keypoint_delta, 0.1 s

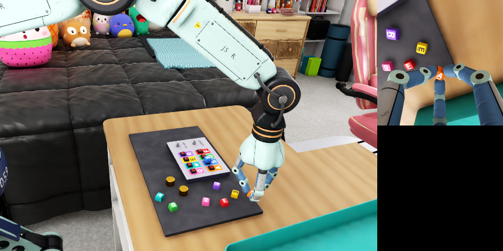R 179 460 532, -1 100 0, 83 1 -56, 13, tips 0 -14 146, 13 7 145, -14 7 146. Base. Camera 517, 3 49 87, 100 -7 0

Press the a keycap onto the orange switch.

R487484518509500483494500514t500511495i485493492m515493492
